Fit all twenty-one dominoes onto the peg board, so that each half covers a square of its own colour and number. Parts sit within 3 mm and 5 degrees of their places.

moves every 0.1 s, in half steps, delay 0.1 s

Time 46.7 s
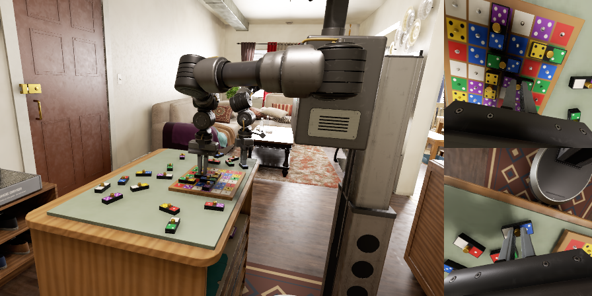C515 R530598547500600500526500403011e541501600 L485594497500600500403500525009e480500442

hold
hold
hold
R500496500 L500496500
R500478500 L502482500
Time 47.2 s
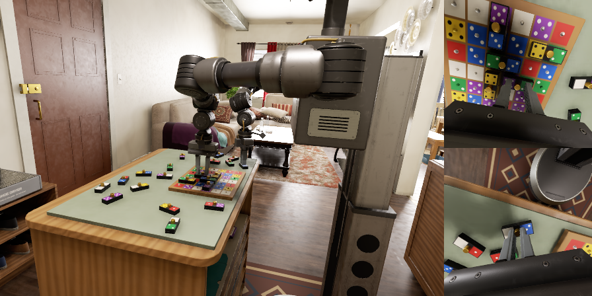C515 R530598547500600500526500403010e541501600 L485595497500600500403500525025e480500442

R500458498500498500500 L500468498
R493444495500494500500 L498468490500502500500
R484442487500484500500 L496474478500508500500
R473454462502460500500 L494486452500522498500
R467468435502436500500 L489496425500534498500e467482435
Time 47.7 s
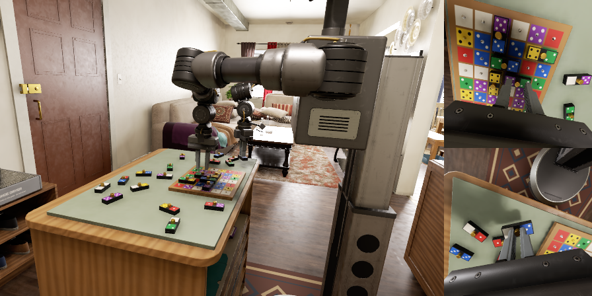C515 R528586545500600500534500406010e540493599 L484588494499600500404499529025e479496440

R453482413500414500500e401482419 L483500397500546500500e461476413
R441492400500402498500e401490407 L480498382500552500500e459476399
R436498397500398500500e406498400 L481500375500556500500e465478390
R436500397500394500500e418502398 L483500375500556500500
R438500399498396500500e430484396 L484500377498556498500
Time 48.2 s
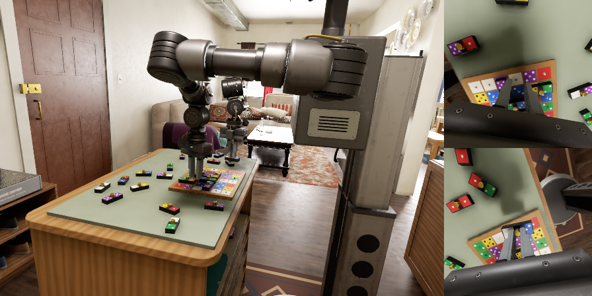C515 R514583521500600501593500463010e515489578 L480588466499600500427499568025e469491416

R437500399498396500500e439472392 L484498379498556498500
R435498399498394502500e450478393 L482498377500556500500
R437500399498394502500e460492393 L483502375500556500500
R436498397498394502500 L482498377500556500500
R439500401500396500500 L484502379498556500500
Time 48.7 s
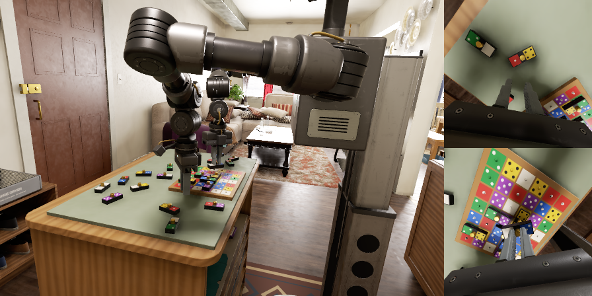C515 R496583494500600500583500555010e500485550 L475588433500600500470500595025e466486386

R445504414500408500500 L485504395498550500500
R454510429498422502500 L487510413500542500500e521496421
R470514452498446502500e492514451 L492514440500528500500e516500449
R481514473498468500500 L494512466498516500500e510516464
R492510491500486500500 L498508486498508500500
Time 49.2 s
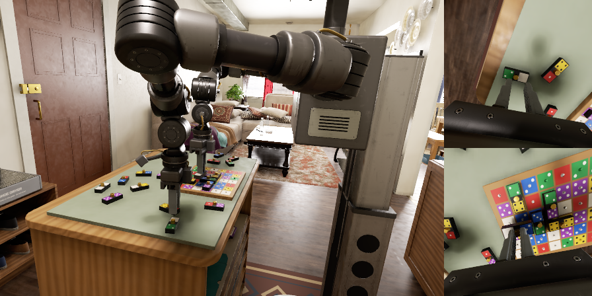C515 R485585475500600500529500596010e495486528 L472590410500600500506500600025e471485361

hold
L500500500
hold
hold
R500500500
R500510500 L498508502
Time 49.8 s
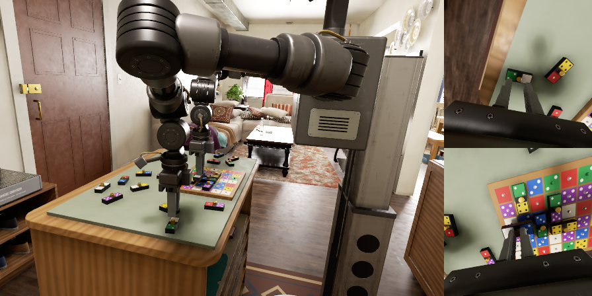C515 R484586474500600500526500597010e495487526 L472591409499600500508500600025e471487359

R500530502 L495522505
R501540504 L495530505500498498500
R500532502 L498526502
R500520502 L500518502
R502514500 L502512500
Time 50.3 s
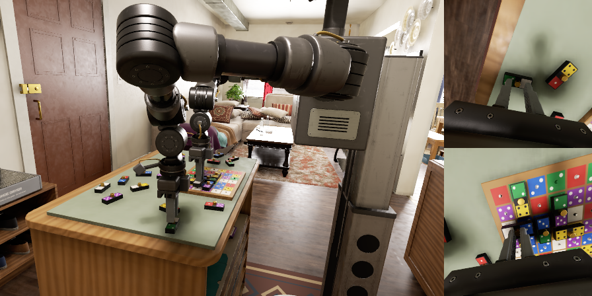C515 R484592475500600500526500597010e494492526 L471596410500600500508500600025e471491360

R502508500498500500516 L500506500500500502475
L500502500
R500502500
hold
hold
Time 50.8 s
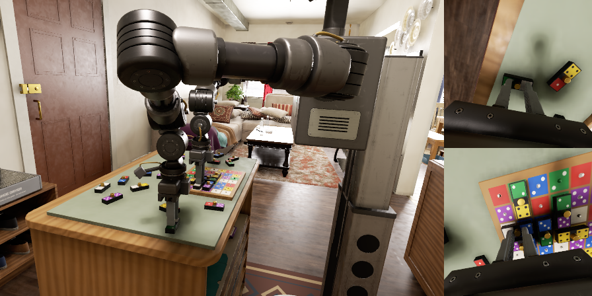C515 R484594475500600500526500597024e494494526 L471598410500600500508500600025e470493360

hold
hold
hold
R500490500 L500488500
R500474500 L500468500
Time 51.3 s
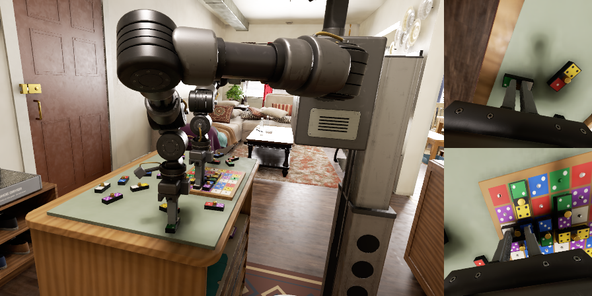C515 R484595475500600500526500597026e494494526 L471598410500600500508500600010e471493360

R499466504 L503450504500504500500
R498470512 L508442509500510500500
R491480532500496500500 L512446524500526500500
R482492560500494500500 L524460545500550498500e489464546
R474500587500492500500 L536476567500574498500e483474570
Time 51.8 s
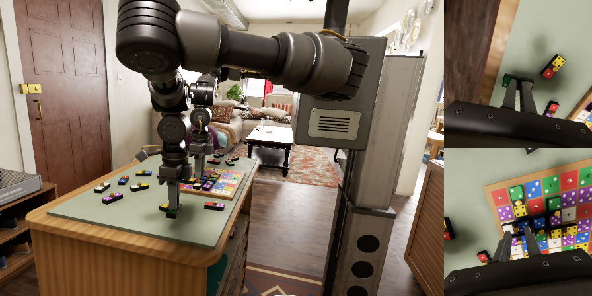C515 R483588477500600500525500597026e495489530 L472586412499600500516500599009e471485360

R467502609500490500500e515484579 L542490584500590500500e481486590
R463500618500488500500 L550498591500600500500e481496605
R461498620500488500500 L550498591500602500500e486498610
R465500619500488500500 L551500589500604500500e491500607
R461498620500488502500 L552500591500604500500e498498610
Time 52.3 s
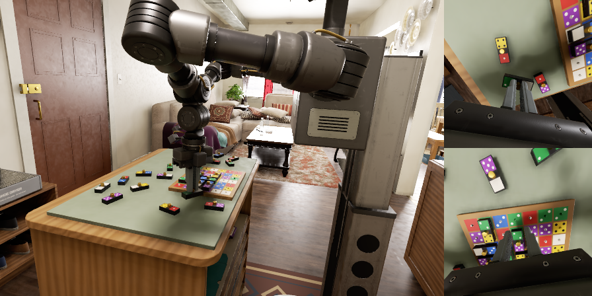C515 R475588505500600500515500599026e500485550 L483583433500600500583500556009e467481384

R463500618500488500500 L550500591500602498500e506498609
R463500620500488500500 L550500591500604498500e514498609
R463500618500488500500e527508550 L549500589502604500500e519496602
R461498618502488502500e524518545 L550500591502604500500
R463498618502488502500e520526537 L550498591500604500500
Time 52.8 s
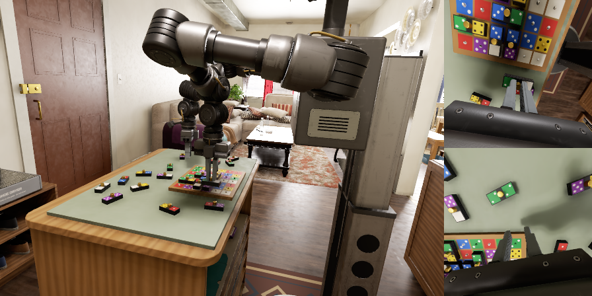C515 R465588536500600499504501600026e507484566 L496583457500600500594500465009e469480414

R463500620500488500500e517522530 L549500589500602500500
R466504611500488500500e509526519 L549500589502604500500
R471508592502490502500e501526506 L547498589502602500500
R477512569502492502500 L544502584500596500500
R485514545 L540510570500582500500
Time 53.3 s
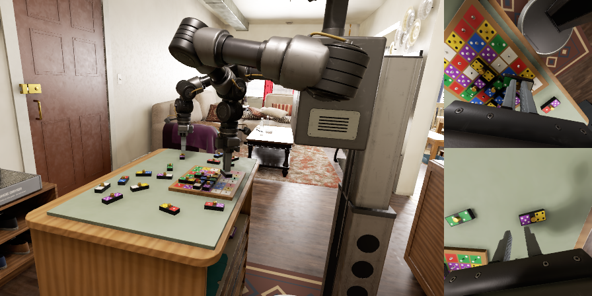C515 R456589566500600500494500600026e511491572 L509583481500600500526500403009e480478440

R492512524500496500500 L531512554502564500500e530526544
L520512535502542500500e516532526
R498500498 L509510517500522500500e506518511
hold
L502500500500502500500
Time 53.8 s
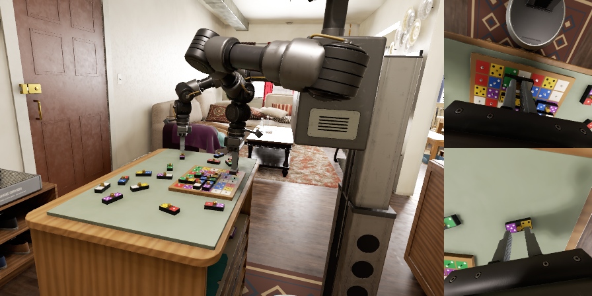C515 R454591573500600499491501600026e510494571 L517586494500600500475500403009e488482451

hold
L500500500
R502508500 L498512500
R505522503 L500530500
R505528505 L500536500500498500500
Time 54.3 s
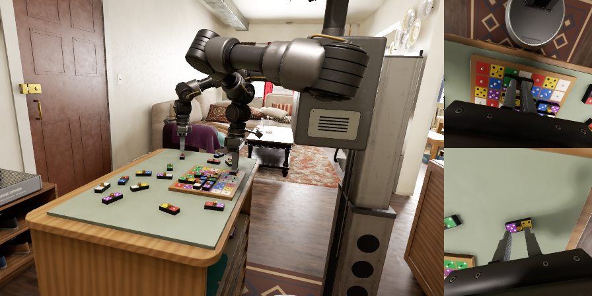C515 R454591573500600500491500600026e510494571 L517587494500600500474500403009e488483452

R503526504 L500530502e498534502
R500520500 L500520502e493530497
R500512498 L502514500e493528495
R500504498502500500474 L500510498502500500516e493520493
Le497510494
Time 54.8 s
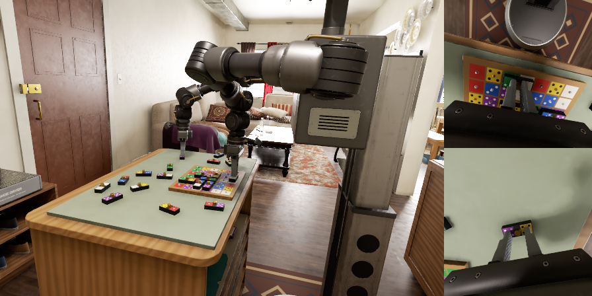C515 R454597573500600500491500600026e510498570 L517594494500600500475500403009e487491452

hold
hold
L500496500
hold
R500490500 L500490498
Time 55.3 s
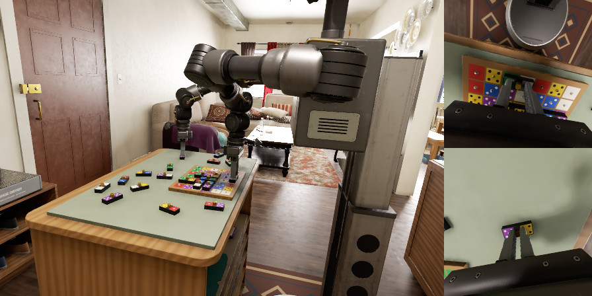C515 R454597573500600500491500600010e510499570 L517594494500600500475500403025e487492451

R500468500 L500476500
R504450497 L497466496500498502500
R509442490500502500500 L494470491500496502500
R522446474500504500500 L484478476500486500500
R541456453500508500500 L464490457500474498500
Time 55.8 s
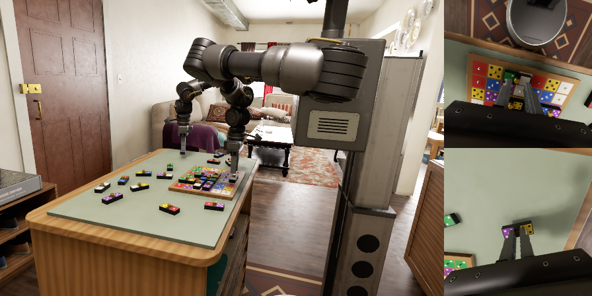C515 R455589573500600500492500600010e511493573 L516589493500600501477500403025e486488450

R559474431498512500500 L447498438500462500500
R573488415498514498500 L436502421500454500500
R580496406500516498500 L431500412500450500500
R583500403500516498500 L426500411500448500500
R583502403500516498500 L426500411498448500500
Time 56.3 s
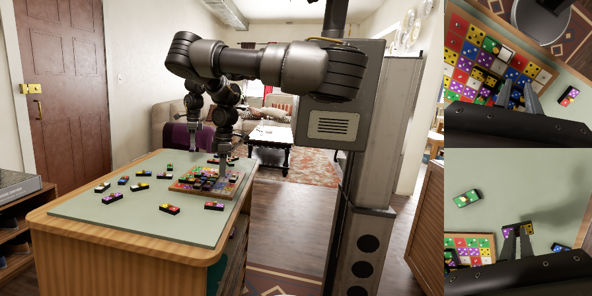C515 R471583555500600500502500600010e519487581 L502587477500600501511501401025e475487432

R583502405498516498500e493502493 L429500413498448500500
R583502405498518500500 L429500415500448500500
R583500405500518500500 L429500415500448500500
R580504410500516498500 L428502411500446500500
R566508422500512498500 L429500413500448500500
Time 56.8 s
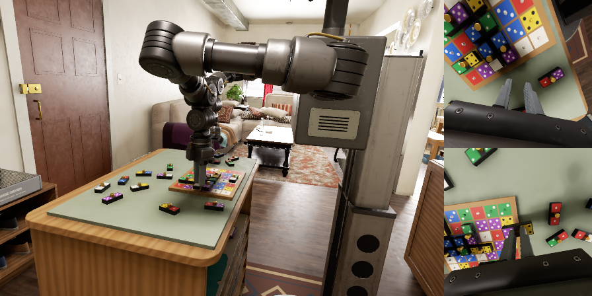C515 R492583530499600500518500598010e516488579 L483588454500600500556500417025e466487404

R551514441500510498500 L432502420500452500500
R532516462500506498500 L442508433500458500500
R519512481 L457512448498468500500
L472514466498480500500
L485510482500490502500
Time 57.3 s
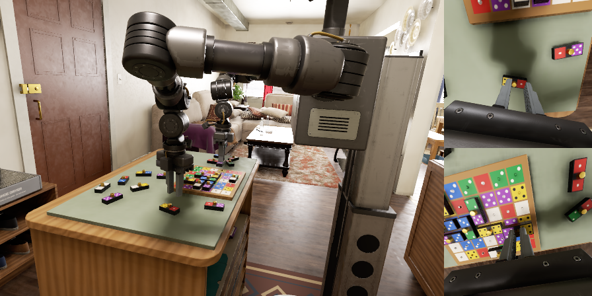C515 R504586516500600500525500597010e509492570 L467589434501600500584500446025e466489382

L495506493500496502500
hold
R500500500500502500500
R500500500
hold
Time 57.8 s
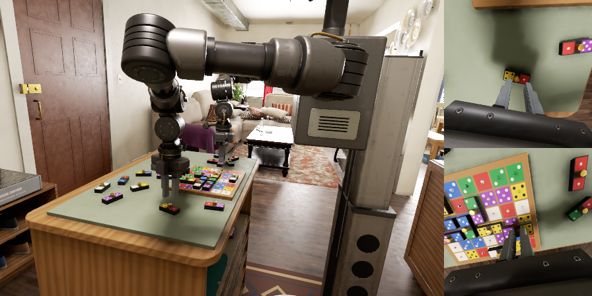C515 R504586516500600500525500597010e509492570 L465591432500600500587500451025e466490379

R500510500 L500508502
R500530502 L499522506
R500540502 L499530506
R500532502 L499528504
R500520502e500512500 L500520502
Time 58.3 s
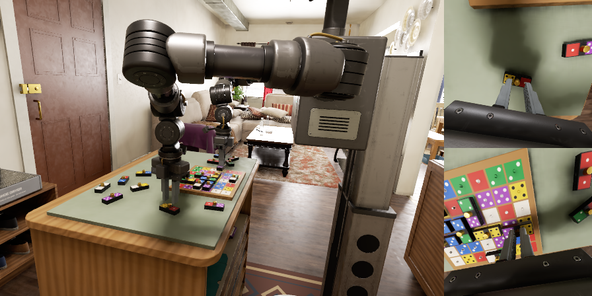C515 R504591516500600500526500597010e509497570 L465594432500600500587500451025e466493381

R500512500e500506502 L500512500
R500508498500498502516e498500500 L502506498500498500475
hold
R500502500500500500500
hold
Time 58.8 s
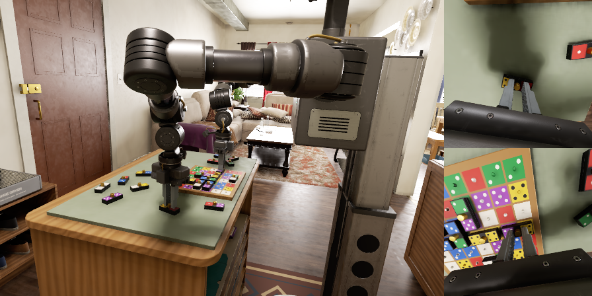C515 R504594516499600500525500597024e509499570 L465598433500600500587500451011e466496381

hold
hold
R502490500 L500488500
R502476500 L500468500
R496468499500496500500 L503450504500498500500e501460496
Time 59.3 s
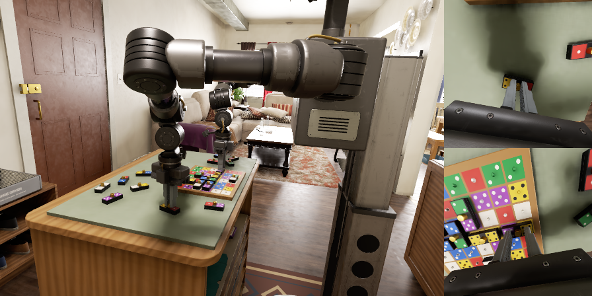C515 R504594516500600500525500597026e509498570 L465597433500600500587500451009e466495381

R489472498500490500500 L510442509500492500500e502456502
R472480492500474500500 L526446524500474498500e501464516
R445490485500450500500 L546458543500448498500e498478537
R417498475500426500500 L567476562500426500500e496492561
R398502470500408500500 L584492577500408500500
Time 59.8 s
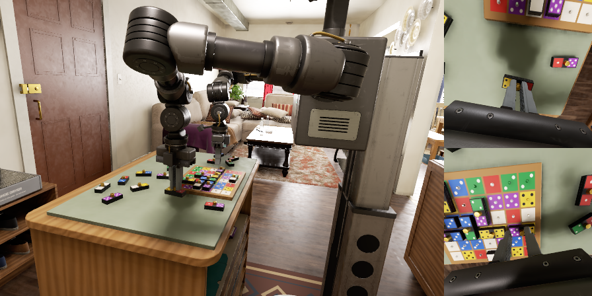C515 R498588514500600500506500600026e508493568 L470584437500600500595500469009e466486384

R387500468500398500500 L593498586500398500500
R387498466500396500500 L594500588500394500500
R387500466498394502500 L596500589500394500500e519500625
R387500468498394502500 L596500587500394498500e529490627
R394502471500402502500 L588500581500400500500e534490616
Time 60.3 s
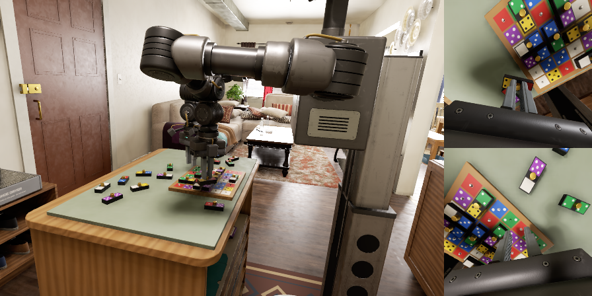C515 R469588506501600500426501567026e500490550 L493583459500600500584500555009e468489411

R409508475500416502500 L576508568500414500500e535496598
R429512477500436502500 L557514551500434500500e528506572
R455514485500458502500 L538514534500456500500e517514544
R477512494500476502500 L521510519502476500500e510514521
Le506504509
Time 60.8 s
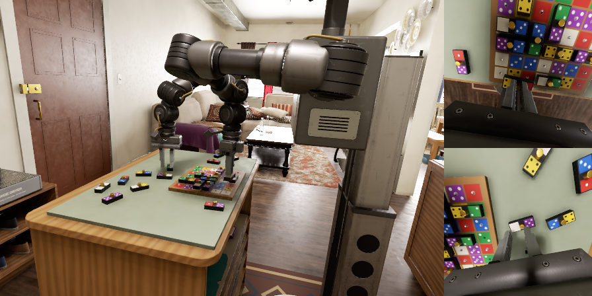C515 R448590500500600500400500506026e495491529 L511585475500600500530500595009e476489435

R498500500
hold
hold
R498516502 L494520501500498500500
R495528507 L490540504
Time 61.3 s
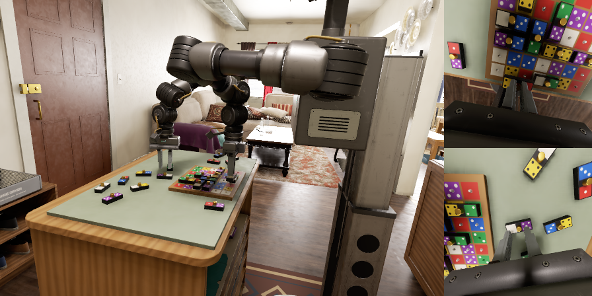C515 R447591500500600500400500502026e494491528 L512586476500600500526500597009e476490436

R497532507e500530498 L492540503500498500500
R499524504e500524500 L496526501
R500516502e498516498 L500516500
R502508498500500500475e499508496 L502510500500500500516
Re500506498
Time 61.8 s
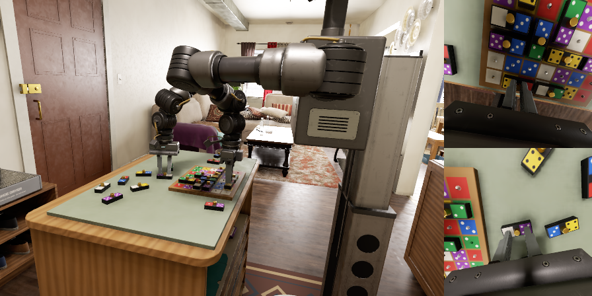C515 R446597501500600500400500502026e494497527 L511594477500600500524500597009e476496436

R500500500
hold
hold
hold
R500496500 L500498498
R500478500 L500484500
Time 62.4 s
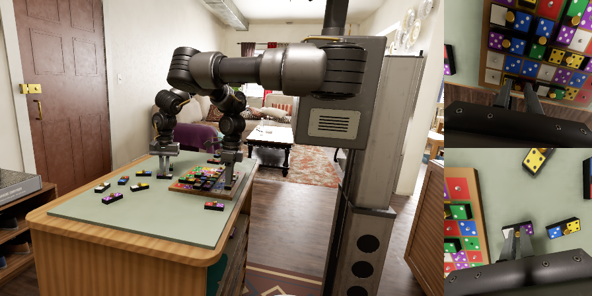C515 R446597501500600500400500502010e494498527 L511594477500600500524500597025e477496436

R500458500 L500470500500498500500
R508444501500506500500 L499466494500494500500
R522444498500516498500 L498472488500486500500
R546452496500538498500 L491484473500464500500
R574466494500562500500 L487494456500444500500
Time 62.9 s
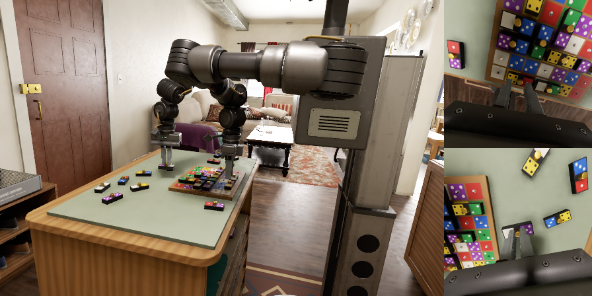C515 R449586501500600500401500510010e495490531 L511588475500600500517500599025e476492434

R600482493500584500500 L482500438500424500500
R614494491500596498500 L478500431500412500500
R624500489500604498500 L478500427498406500500
R626500489500606498500 L477500425498404500500
R622500492500602498500 L478500427500406500500
